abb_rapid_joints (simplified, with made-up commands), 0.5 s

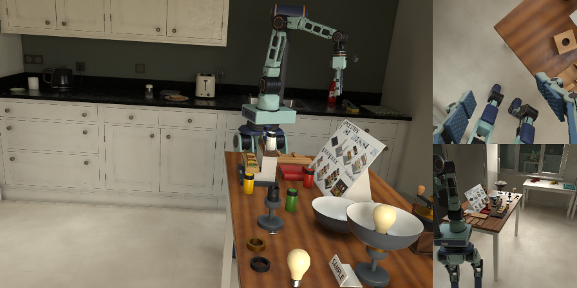R joints -2 1 30 104 -1 68 -14, 387 225 350, 10 6 -99, 73 -69 3, 90. Torso joints 411. Base. Camera 2074 -1078 624, -90 33 -29, 33 94 6
MoveAbsJ [-2.2,1.2,30.5,103.8,-0.7,68.3,-14.0], v10, fine, tool0;
g_MoveTo 89.6;
Set_torso [410.5];
Set_base [0.0,0.0,0.0];

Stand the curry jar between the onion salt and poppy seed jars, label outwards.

MoveAbsJ [-2.2,1.2,30.5,103.8,-0.8,68.3,-13.9], v300, fine, tool0;
Set_base [47.6,21.6,-12.9];
